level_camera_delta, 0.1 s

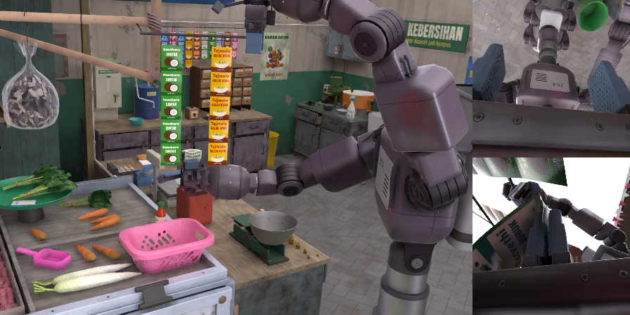R -118 487 1524, 7 -66 -75, 18 74 -64, 2. L 53 110 1328, 0 100 0, 9 0 100, 94. Camera 1727, 1 30 96, 100 -5 0

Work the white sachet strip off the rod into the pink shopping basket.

R490501531515505499498 L500500500
